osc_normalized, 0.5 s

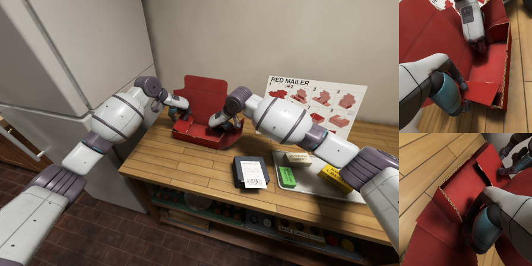R 771 -141 26, 21 -36 -91, 32 90 -28, 0, tips 23 44 133, 28 65 134, 9 55 78. L 824 77 80, 18 2 -98, -33 94 -4, 15, tips 18 -31 153, 24 -76 151, 9 -55 80. Base. Head -2 44. Camera 187 -2 594, 72 -2 -70, -3 -100 0

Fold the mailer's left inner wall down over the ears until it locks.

[0.000, 0.000, 0.000, 0.000, 0.000, 0.000, 1.00, 0.000, 0.000, 0.000, 0.000, 0.000, 0.000, 0.000, 0.000, 0.000, 0.000, 0.009, -0.021, 0.069, 0.041, -0.445, 1.00, -0.007, 0.066, 0.017, -0.013, -0.061, 0.017, 0.000, 0.000, 0.015, 0.000, 0.000, 0.000, 0.000, 0.000]
